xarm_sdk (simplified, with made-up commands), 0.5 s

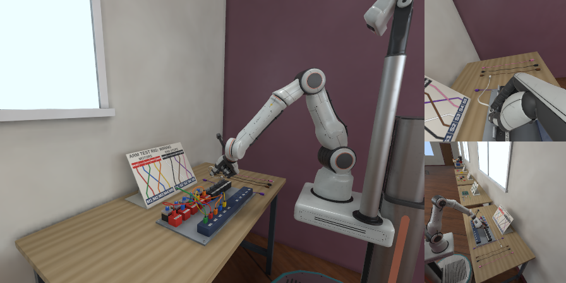R 629 108 152, 73 4 -68, -13 -97 -20, 0, tips 18 53 177, 23 80 179, 10 64 89, -15 62 79, -31 59 72. Base. Camera 69 1027 533, 52 -83 -19, -85 -53 2
arm.set_servo_cartesian([628.9, 108.2, 152.4, -163.8, -45.1, -19.0])
arm.set_gripper_position(0)
arm.move_thumb(17.8, 52.7, 176.8)
arm.move_index(22.6, 80.1, 178.8)
arm.move_middle(9.5, 64.2, 89.3)
arm.move_ring(-14.7, 61.5, 79.0)
arm.move_little(-31.2, 59.3, 71.8)
base.move(0.0, 0.0, 0.0)

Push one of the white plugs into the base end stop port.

arm.set_servo_cartesian([622.0, 143.1, 94.8, -179.4, -40.9, -8.7])
arm.move_thumb(22.8, 70.2, 171.3)
arm.move_index(25.6, 63.1, 172.3)
arm.move_middle(9.5, 64.2, 88.3)
arm.move_ring(-14.2, 61.3, 79.2)
arm.move_little(-30.4, 58.9, 72.4)
base.move(-0.1, 0.0, 0.0)
